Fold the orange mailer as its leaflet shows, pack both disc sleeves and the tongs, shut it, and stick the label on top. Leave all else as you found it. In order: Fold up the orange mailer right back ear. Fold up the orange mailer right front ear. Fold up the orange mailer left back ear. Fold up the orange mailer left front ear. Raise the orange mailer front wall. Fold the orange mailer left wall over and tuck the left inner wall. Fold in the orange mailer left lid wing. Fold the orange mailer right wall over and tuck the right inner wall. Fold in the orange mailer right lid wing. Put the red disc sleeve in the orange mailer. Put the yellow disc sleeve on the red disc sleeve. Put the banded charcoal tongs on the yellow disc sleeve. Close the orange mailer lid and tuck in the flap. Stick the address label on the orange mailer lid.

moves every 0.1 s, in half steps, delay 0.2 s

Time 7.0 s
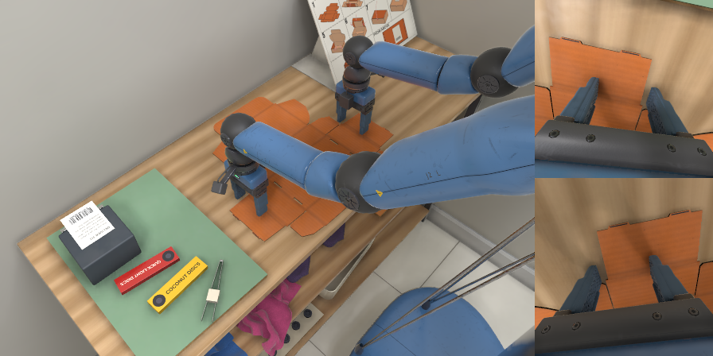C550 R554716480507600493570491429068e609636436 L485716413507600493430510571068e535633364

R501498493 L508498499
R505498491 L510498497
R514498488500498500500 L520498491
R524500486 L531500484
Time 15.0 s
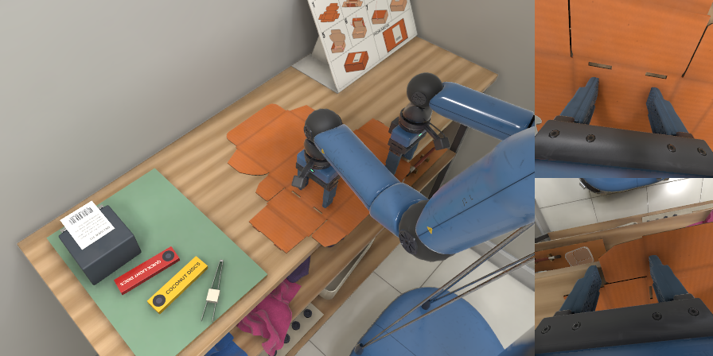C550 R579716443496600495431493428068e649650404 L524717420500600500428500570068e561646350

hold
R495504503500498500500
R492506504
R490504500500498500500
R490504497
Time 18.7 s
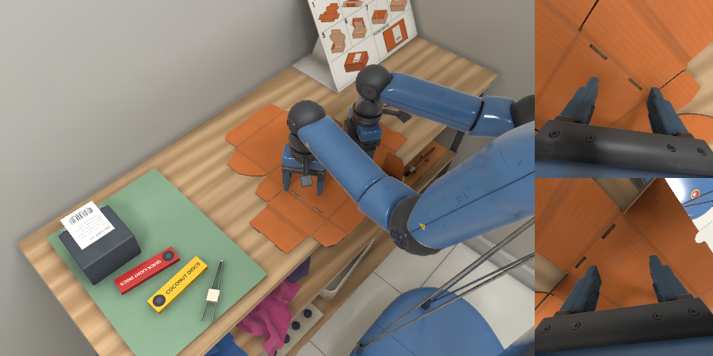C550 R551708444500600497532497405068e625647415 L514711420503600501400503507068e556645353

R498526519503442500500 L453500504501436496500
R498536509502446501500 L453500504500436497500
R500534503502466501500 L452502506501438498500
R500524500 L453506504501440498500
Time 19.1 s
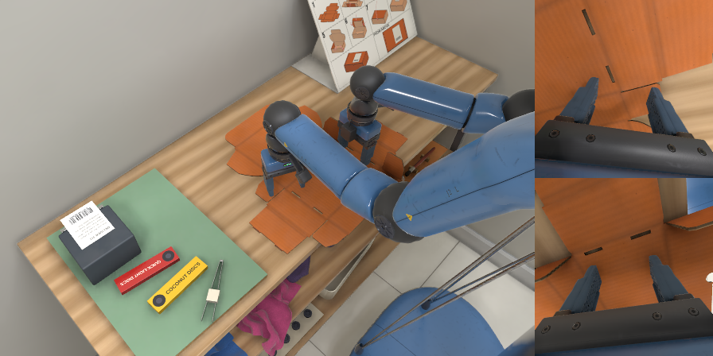C550 R550714448500600499569499428068e623646416 L503711421505600503409506459068e549642357

R500518500 L465520503498452499500
R500514500 L476530504498468499500
R501516498500500500500 L489522501500484500500
L496508502
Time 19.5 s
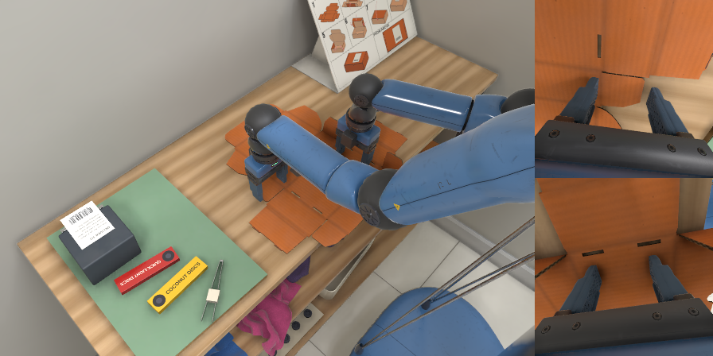C550 R550717448500600500573500432068e622646416 L496715422505600505430507429068e544638361

hold
L499502502500500500500
L499502502
L499506507
L500510513
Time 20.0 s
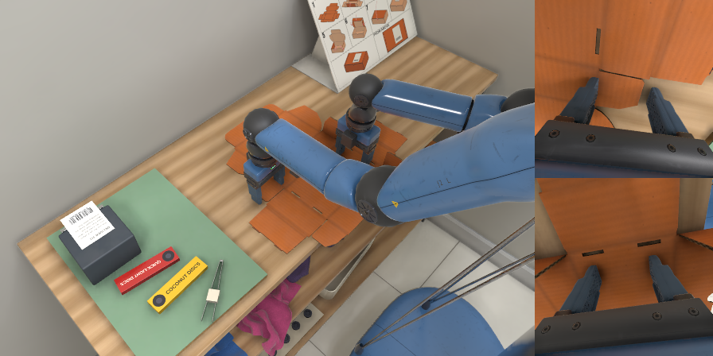C550 R550717448500600500573500432068e622646416 L495716422504600505432507427068e543638361

L500508513
L501504511
L504504511501500498500
L505502509
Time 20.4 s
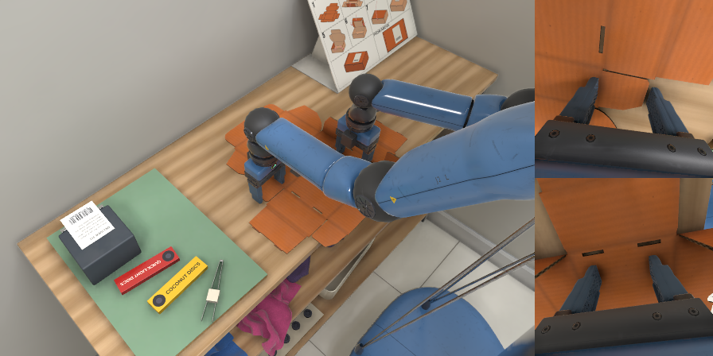C550 R550717448500600500573500432068e622646417 L496717424504600505432506427068e543637363

L504502508
L501498506
L502488507
L503480505
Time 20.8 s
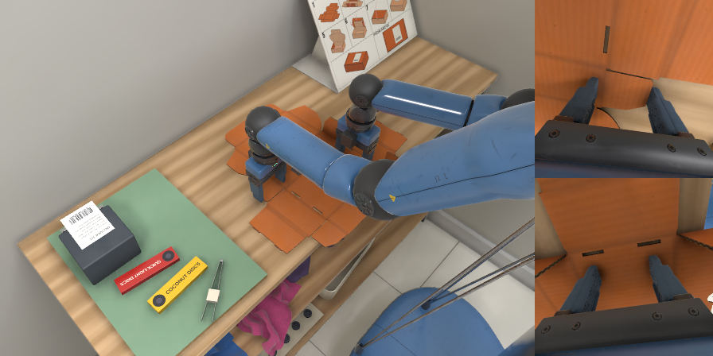C550 R550717448500600500573500432068e622646416 L496716425505600505432507427069e543637363

L508470509
L513462516
L521458525
L530460536
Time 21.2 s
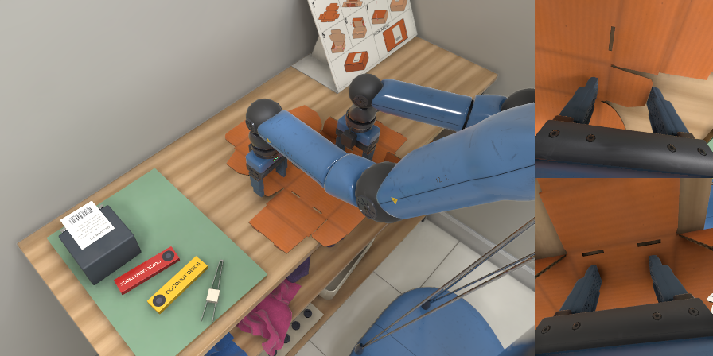C550 R550717448500600500573500431068e622646416 L497710426504600505432507427069e544638362

L544476550
L554498561
L556528562
L549556554
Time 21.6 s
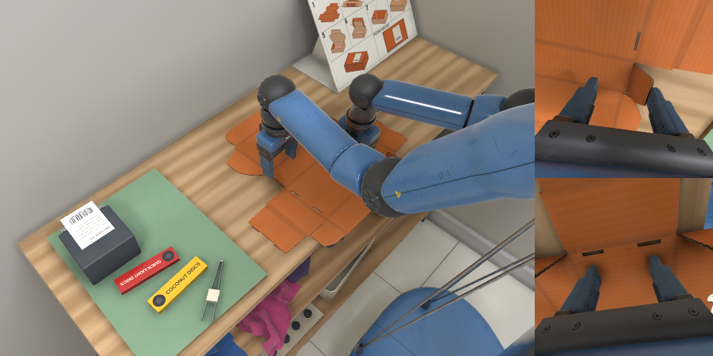C550 R550717448500600500573500431067e622646417 L506701435503600504432505427069e547636367

L533576536
L515582517
L504562508
L501530506
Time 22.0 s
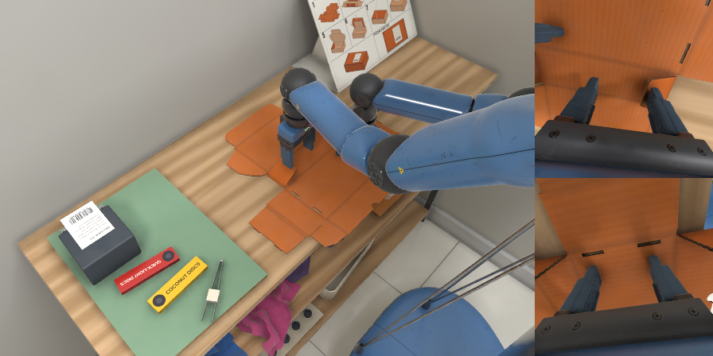C550 R550717448500600500573500432068e622646417 L515713444505600504432506427068e548633374

L503508502
L506492499
L513470480
L522452453
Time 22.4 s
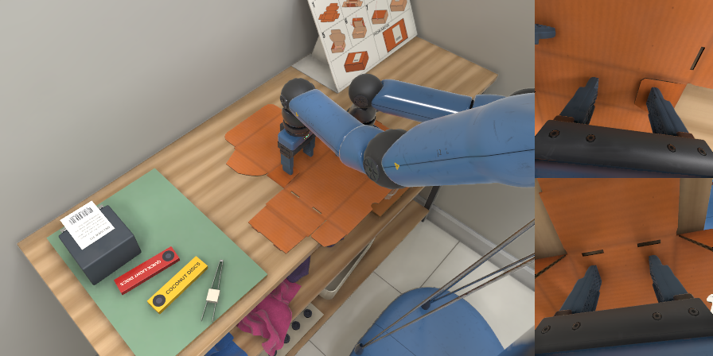C550 R550717448500600500573500432067e622646416 L515714444504600505432507427068e548633374

L525450430
L523458413
L520470404
L520476401
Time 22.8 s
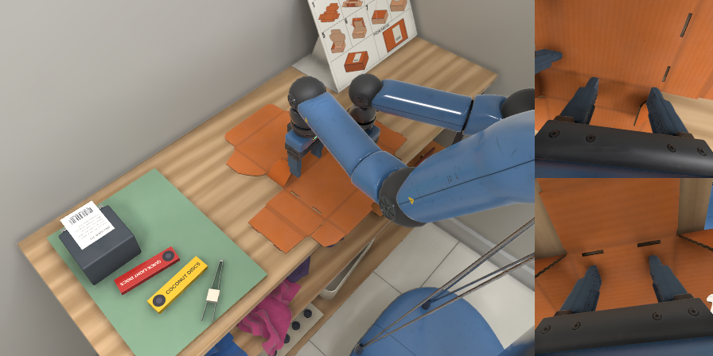C550 R550717448500600500573500432067e622646417 L520703430505600506432508427068e556643357

L520492401
L523518401
L523540403
L522552411
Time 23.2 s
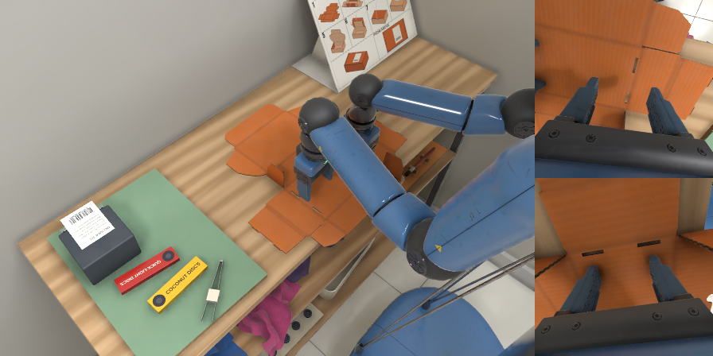C550 R550717448500600500573500432067e622646417 L524702408505600506432508427068e565649338

L519556431
L512556459
L506544482
L501520496
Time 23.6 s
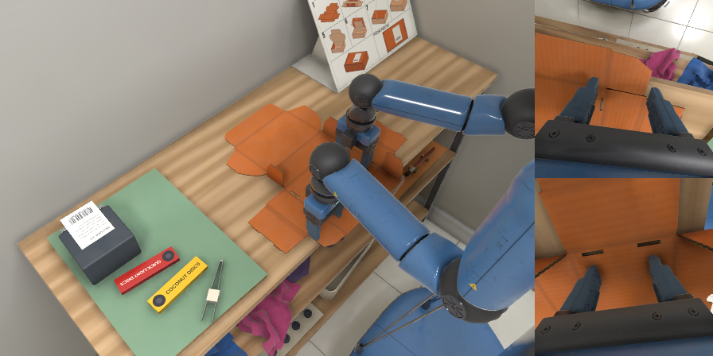C550 R550717448500600500573500432067e622646417 L529714393505600506432508427068e574650326

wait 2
L499502502
hold
L499504502
L498504503
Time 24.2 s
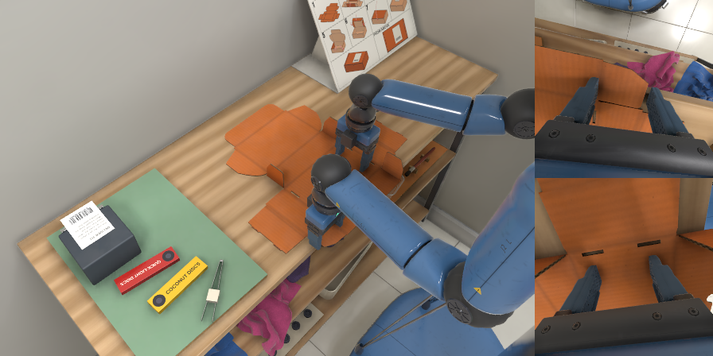C550 R550717448500600500573500432067e622646416 L529717392505600505432507427068e574650326

L501506506500502500500
L503506510
L504504511
L506504512501500498500
L504502511
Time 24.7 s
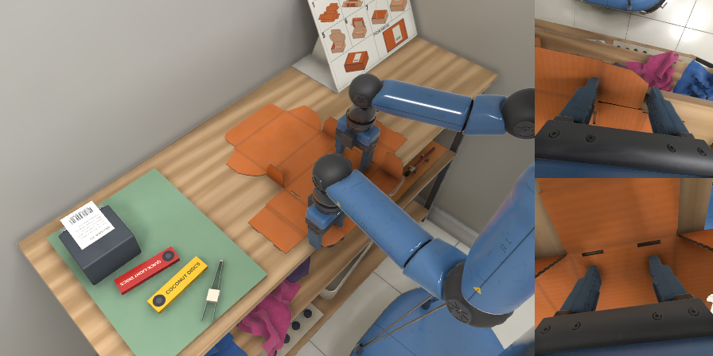C550 R550717448500600500573500432067e622646417 L529717392504600505432506427068e574650326

L504498508
L502490507
L502478507
L506468512
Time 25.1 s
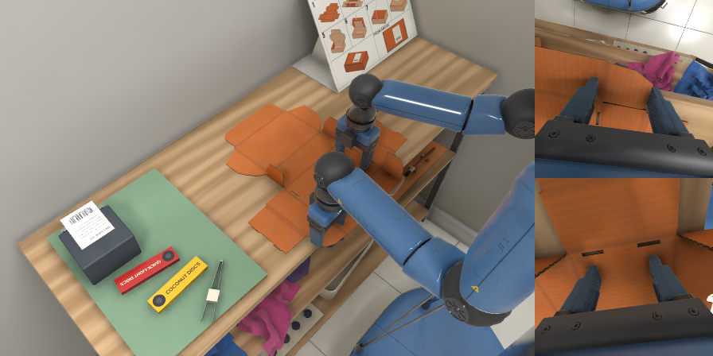C550 R550717448500600500573500432067e622646416 L530716393504600504432506427069e574650326

L511460519
L520456529
L530460539
L542476554
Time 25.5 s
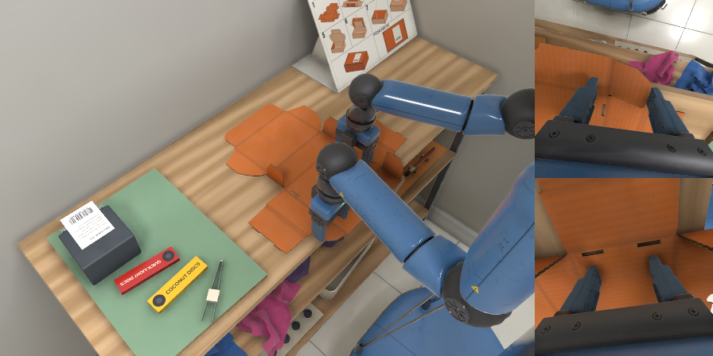C550 R550717448500600500573500432067e622646417 L532709395504600504432506427069e573650326

L552496564
L550518560
L543534552
L533546536
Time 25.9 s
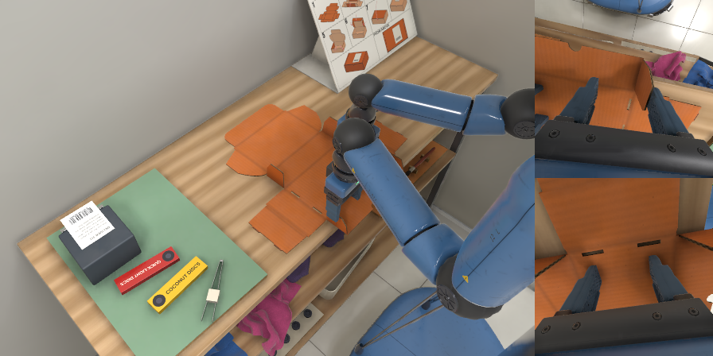C550 R550717448500600500573500432067e622646417 L541704405504600504432506427068e571650331

L521550525
L510542513
L502528507
L501508506
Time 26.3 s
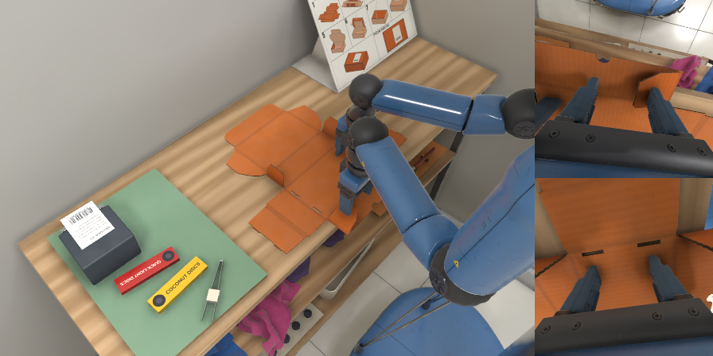C550 R550717448500600500573500432067e622646417 L548714412504600505432506427068e571650334

L502490504501504498489
L509468505502528504500
L515452504501552511500
L514458501500562516500
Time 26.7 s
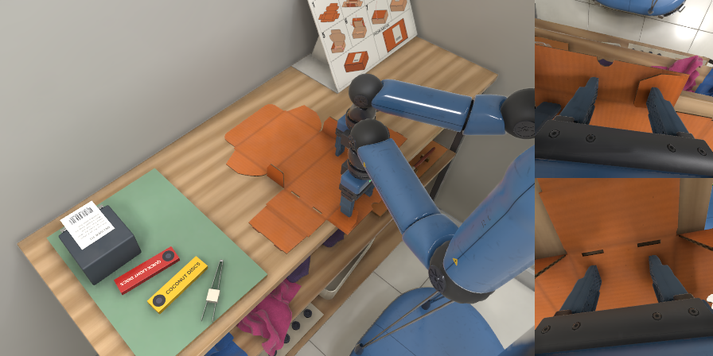C550 R550717448500600500573500432067e622646416 L549713413503600504428505430068e571650334

L508474496499564517500
L501488496498564516500
L498496496499564514500
L497502495500564516500
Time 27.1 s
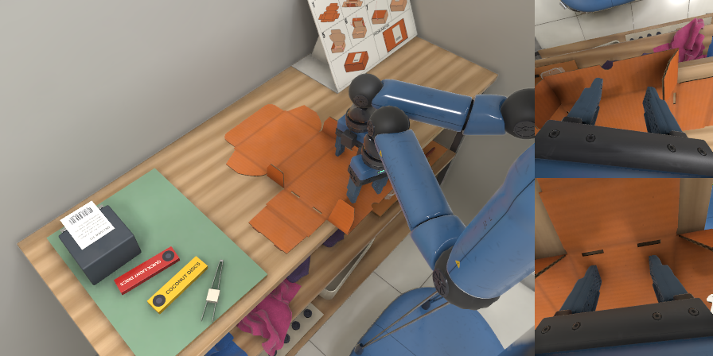C550 R550717448500600500573500432067e622646417 L552705412493600505404495471057e572650331

L495504493499564517500
L495506493499562517500
L495510493499562517500
L498518493499564517500
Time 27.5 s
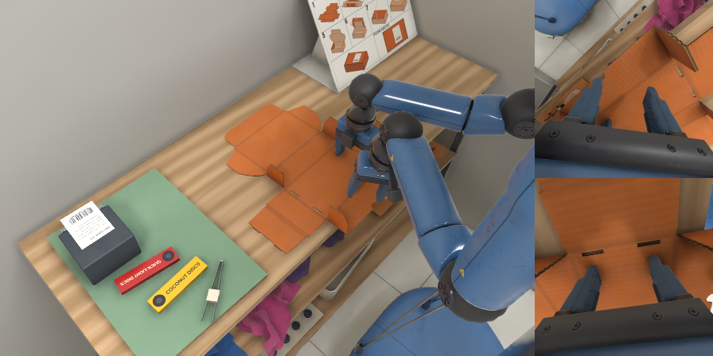C550 R550717448500600500573500432067e622646417 L551705411484598510404483520057e573650325

L499528494499562514500
L498544499498544512500
L495552503499524507500
L496536505500510503500
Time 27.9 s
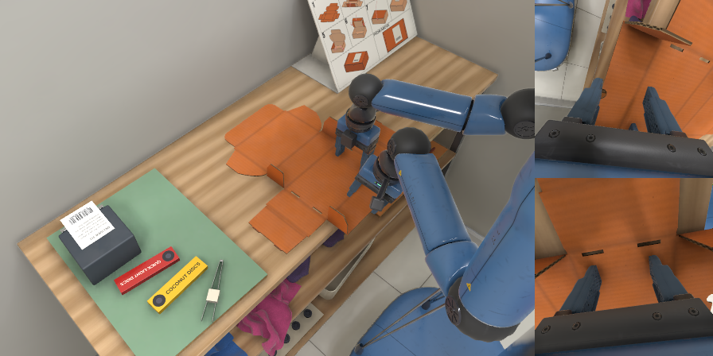C550 R550717448500600500573500432067e622646417 L551710409479596519425472560057e574650319

L498512503
hold
hold
hold
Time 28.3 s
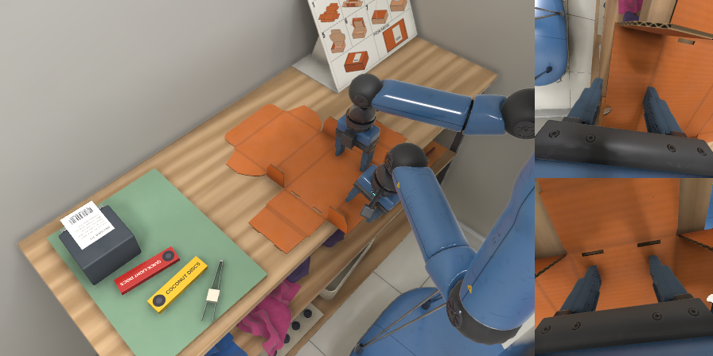C550 R550717448500600500573500432067e622646416 L550716409478596520430470565057e574650319

hold
L498502503
hold
L498500503
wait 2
L495506506
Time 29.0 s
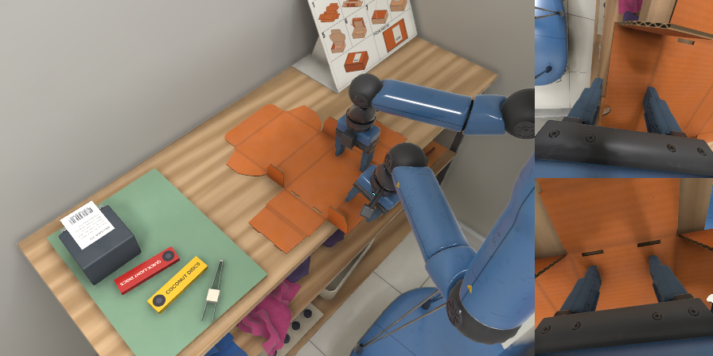C550 R550717448500600500573500432067e622646417 L550716410478596520430470565057e574650320

L493510509
R503518500 L490508510
L490506510
L491502508
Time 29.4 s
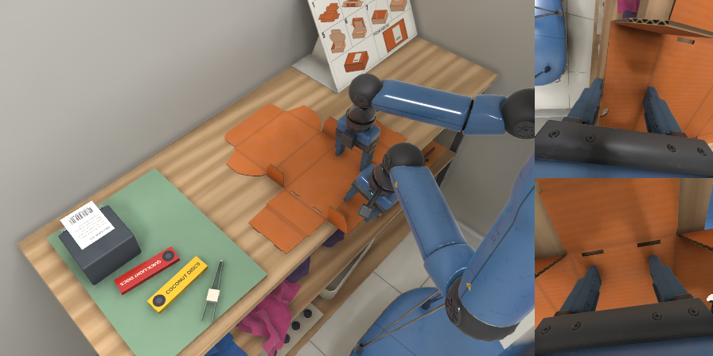C550 R550717448500600500573500432067e622646417 L549717411479596520430471565058e574650321

L494498508500500500500
L494492508
L494484508500500500500
L494476508497500495500
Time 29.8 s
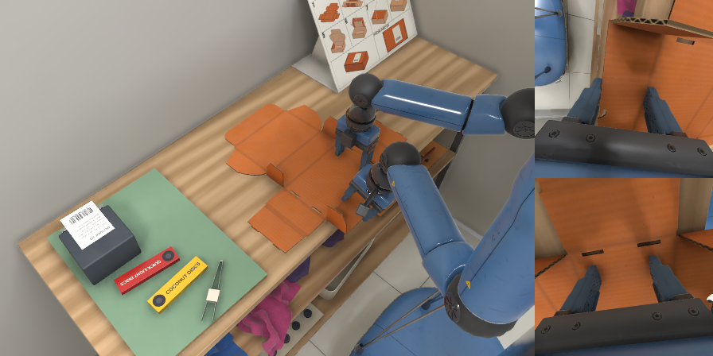C550 R549717448500600500573500431068e622646417 L549717411479596519430471566058e574650322

L493472509492500488500
L489468514488500486500
L484466518487500484500
L479470524487498484500
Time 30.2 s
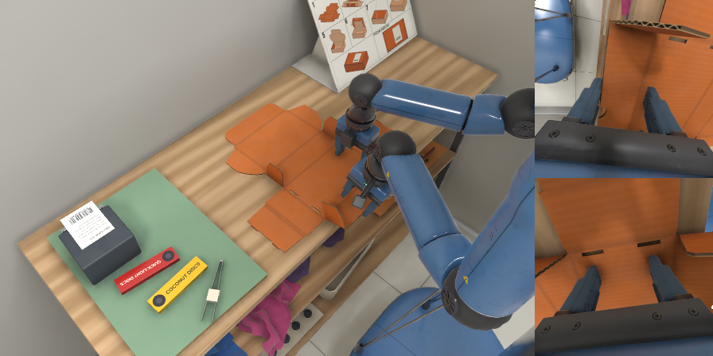C550 R549717448500600500572500431067e622646417 L548712412486598513429481568058e573650327

L477476525487498484488
R505518497 L477484525488500486500
L479490524490500490474
L482500519497498495500
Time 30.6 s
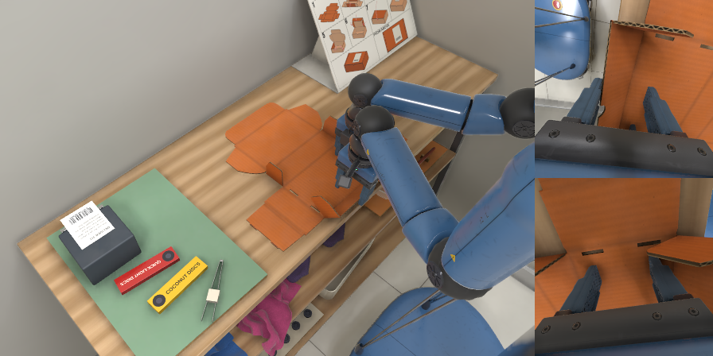C550 R549717448500600500573500431067e621646417 L544707416498600502428497569053e569649339

L488506516500498500481
L494508508
L498508503502498501479
L502506497
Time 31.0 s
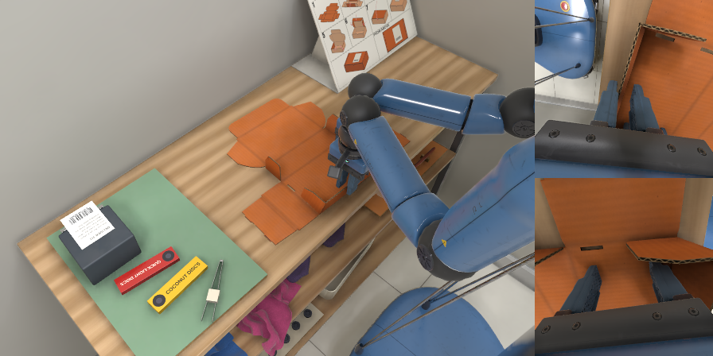C550 R549717449500600500573500431067e621646417 L542707418500600499427501569020e567648343

L505504494500500500500
L505504494
R506514499500502500510
R506500499 L501504496
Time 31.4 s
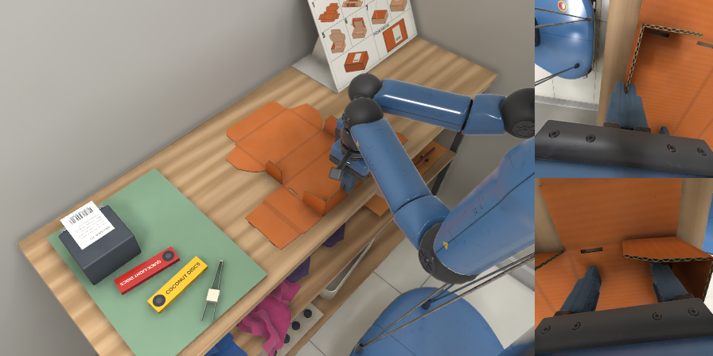C550 R549717448500600500574500432068e622646417 L543707418499600501429499570003e568649342

R504486501 L503504492
R494480508500504500500 L516504480
R487486513 L530504468498500499500
R483494515500502500500 L538504461498502499500
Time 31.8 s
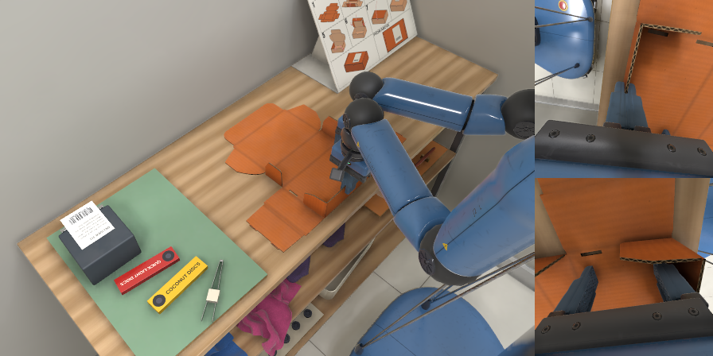C550 R549714449500600500573500432078e622646417 L544707416499600501427499569002e569649339

R482494516500504500500 L539504460
R484494518 L538504461498504496500
R488496518500502500500 L534504463
R502500520 L523502477
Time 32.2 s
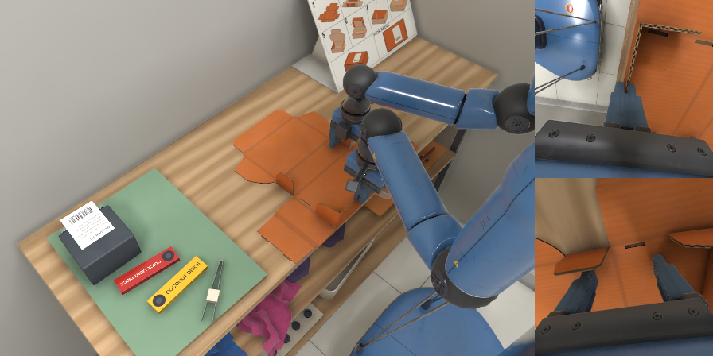C550 R546713452500600500571500430078e617644419 L552707408499600501429499570003e572650330

R515500522
R524502524
R523502523
R513502513
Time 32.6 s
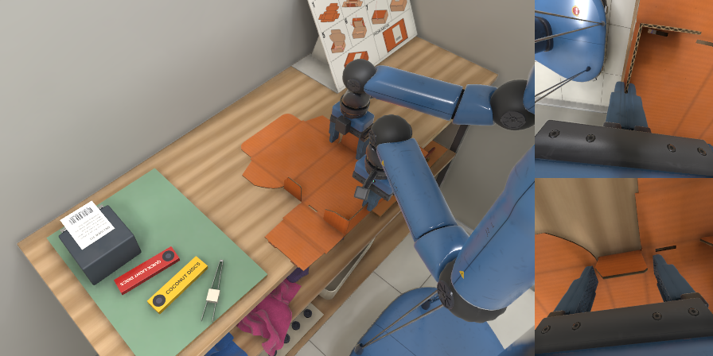C550 R548713457500600500571500430078e618644421 L554707405500600500429500570002e573650327

hold
hold
R500500500500500500471
hold
hold
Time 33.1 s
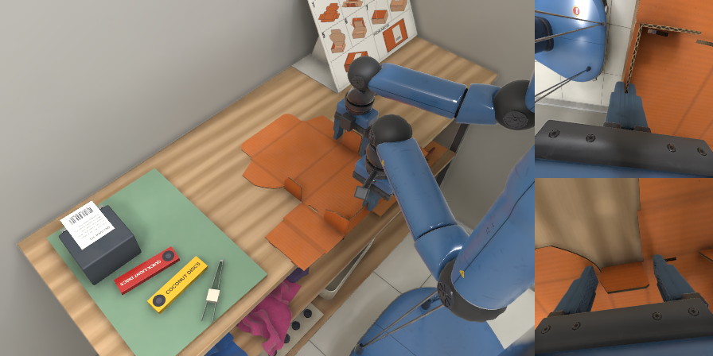C550 R550713459500600500571500430078e619644421 L554707405500600500429500570002e573650327

hold
hold
hold
R501502498500500500492
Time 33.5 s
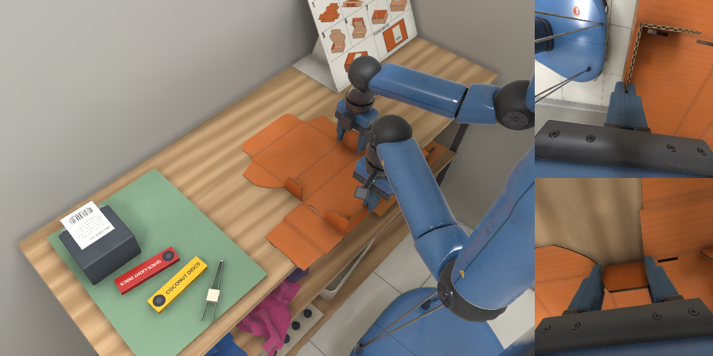C550 R550713459500600500571500430055e619645421 L554707405500600500429500571002e573650327

hold
hold
hold
R502500497508500509500
R504496495519500521513
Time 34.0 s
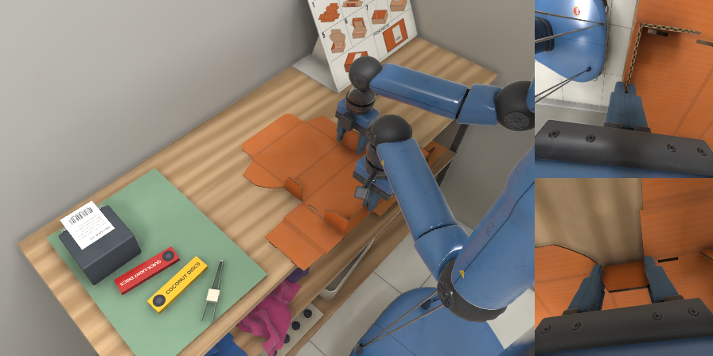C550 R550713459499600501571501430055e620645420 L554707405500600500429500571002e573650327

R505494494527500527500
R507494495529500528500
R507496495525500527500
R504496495521500525500 L499502502
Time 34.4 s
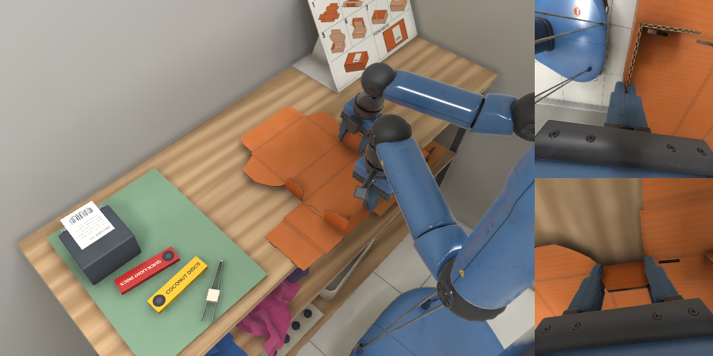C550 R551711458484597516569523432055e633649412 L554707405500600500429500571002e573650328

R504496495518500519500
R505496494516500515500
R505498494513500513500
R506498492507500508500
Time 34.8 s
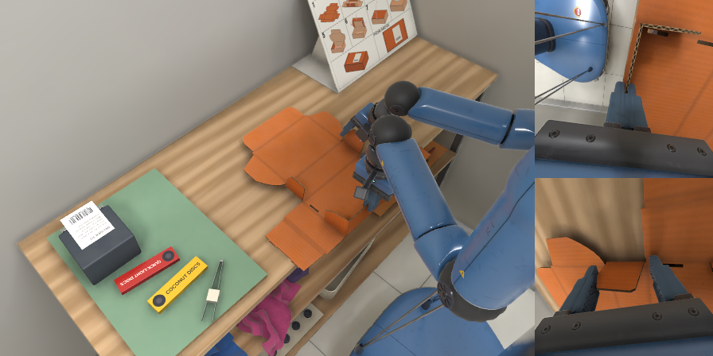C550 R552711457469590531564544437068e644650407 L555707405501600499430501571002e573650328

R513490487492500491500
R519480482474500475500
R523474477466502466500
R528472471463500463500
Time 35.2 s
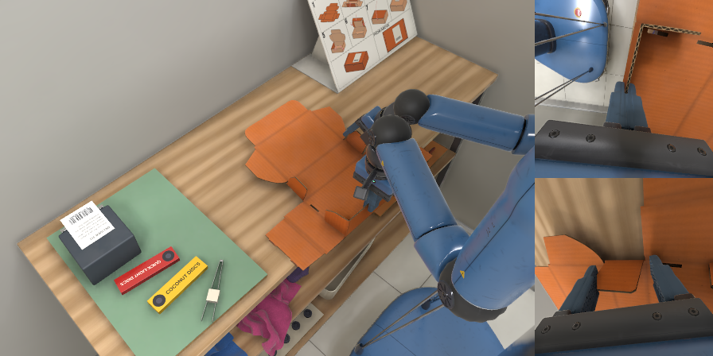C550 R554709455470590531564543436069e643650407 L555707404500600499431501572002e573650327

R530474468465500464500
R533480468469500468500
R533490468481500479500
R534500470
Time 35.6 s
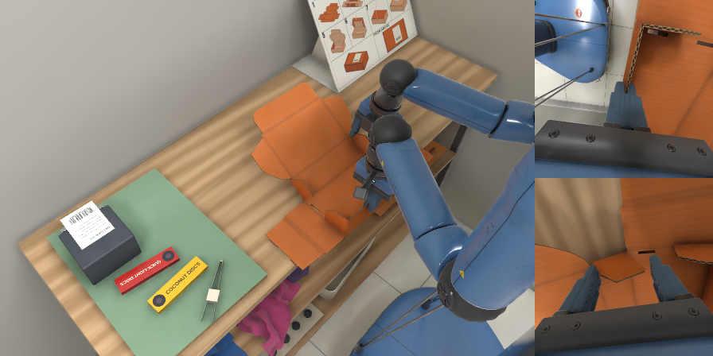C550 R559703450494600506570509429069e633649412 L555707404501600499431502572002e573650328

R532508472
R527514475
R519516482
R512516492
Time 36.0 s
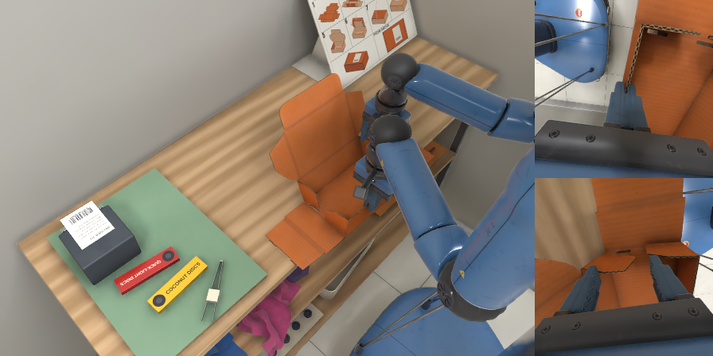C550 R564701444498600502570503429068e638650410 L555707404501600499431501572002e573650328

R507514498
hold
R503512500497500495500
hold
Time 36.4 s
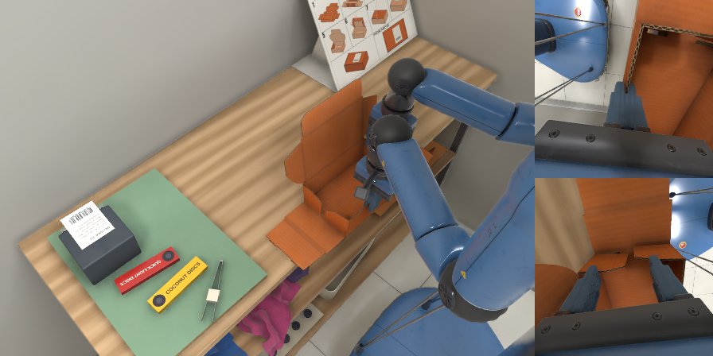C550 R566702442498600502570503429068e640650409 L555707405501600499431501572002e573650328

hold
hold
R506512499
R508512496497502498500
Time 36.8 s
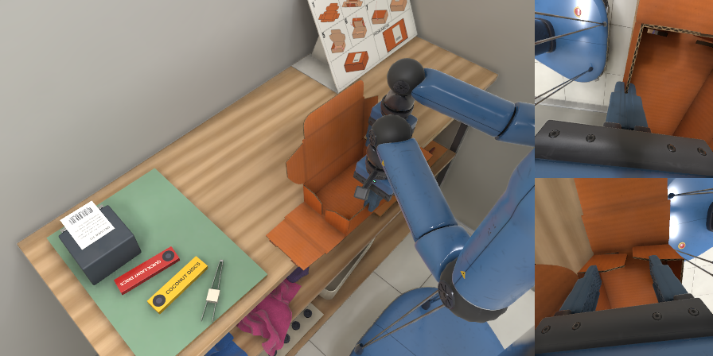C550 R566702442499600502571502429068e639650409 L555707405501600499430501572002e573650328

R509512495
R508510496497504495500
R508510496
hold
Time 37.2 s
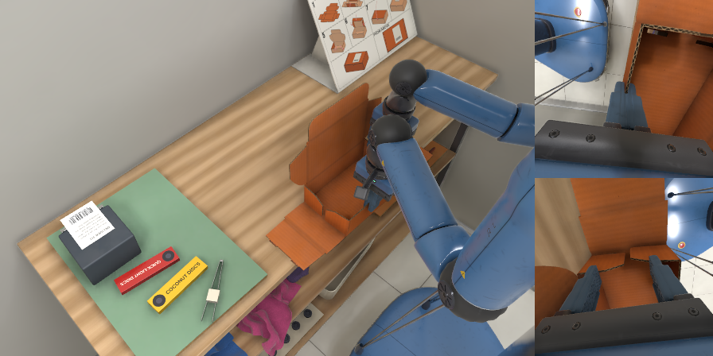C550 R567702441498600501570502429067e640650408 L555707405501600499431501572002e573650328

R506508499497500498500
hold
hold
hold
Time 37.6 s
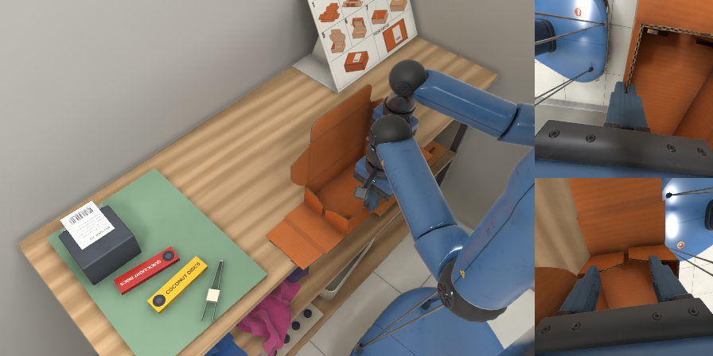C550 R568702441499600501570501428068e641650408 L555707405501600499431501572002e573650328

R504510498 L496502502502496501516
hold
R503510500
hold
L497496500500500500500
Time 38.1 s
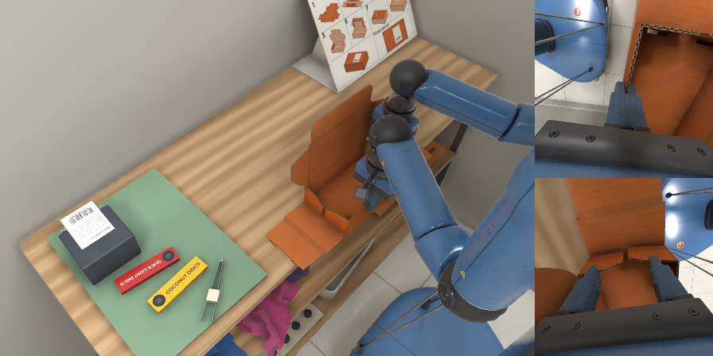C550 R568702441499600501569501428068e641650408 L555707405500600500431500572006e573650327

L497486498501500498500
L487460487502484491500
L477438474503466480500
L461452459504454472500
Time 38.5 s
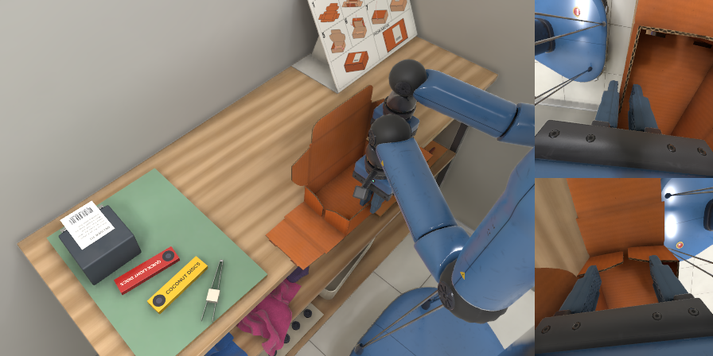C550 R568702441500600500569501428068e641650408 L554705404502600500429501570018e573650326

L447478448506446469500
L439490444505444468500
L438492446505444468500
L443500447505444468500
